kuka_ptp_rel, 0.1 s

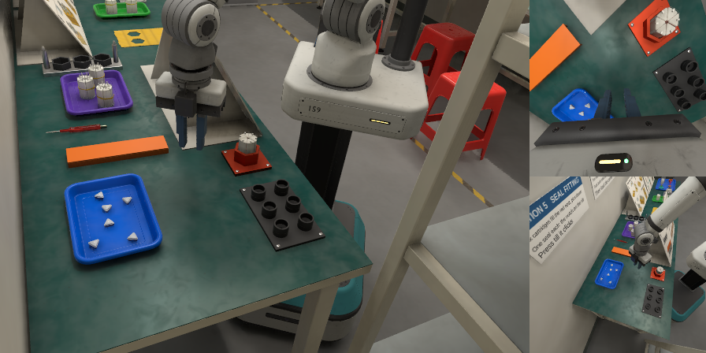R joints 31 27 114 0 38 -34, 469 -245 107, 0 0 -100, -6 100 0, 21. Torso joints 488. Camera 1114 -19 579, -77 -10 -62, -20 97 10

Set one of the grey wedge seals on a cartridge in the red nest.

PTP_REL {A1 0.68, A2 2.54, A3 -4.65, A4 -0.31, A5 2.26, A6 0.43}
